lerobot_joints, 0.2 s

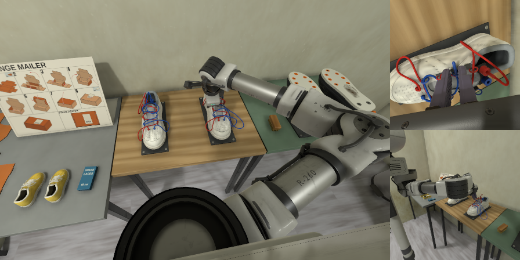R joints 76 97 -92 117 -105 74 -42, 739 -162 128, 37 -13 -92, 92 -5 38, 12. Torso joints 619. Base. Head -9 54. Camera 242 -12 621, 59 -10 -80, -16 -99 0
{"j1.pos": 76.1, "j2.pos": 96.8, "j3.pos": -92.1, "j4.pos": 116.7, "j5.pos": -105.3, "j6.pos": 73.8, "j7.pos": -42.0, "grip.pos": 11, "t1.pos": 618.8, "forward.pos": 0.0, "left.pos": 0.0, "turn_left.pos": 0.0, "pan.pos": -9.4, "tilt.pos": 53.5}

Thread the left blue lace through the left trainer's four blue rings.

{"j1.pos": 70.5, "j2.pos": 99.1, "j3.pos": -96.4, "j4.pos": 117.1, "j5.pos": -111.6, "j6.pos": 77.6, "j7.pos": -35.1, "grip.pos": 11, "t1.pos": 618.7, "forward.pos": 0.0, "left.pos": 0.2, "turn_left.pos": 0.0, "pan.pos": -9.4, "tilt.pos": 53.5}
